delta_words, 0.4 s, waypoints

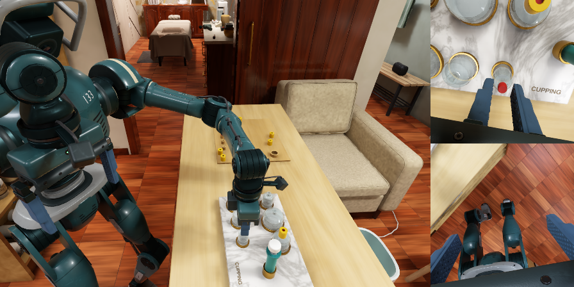R -215 306 286, 0 100 0, -48 0 -88, 110. L 78 545 414, 2 100 1, 0 1 -100, 24. Base. Camera 637, 0 57 82, 100 0 0

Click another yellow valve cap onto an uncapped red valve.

R right 0 L left 4 up 23 away 34 ccw 5 open 14 B500500500
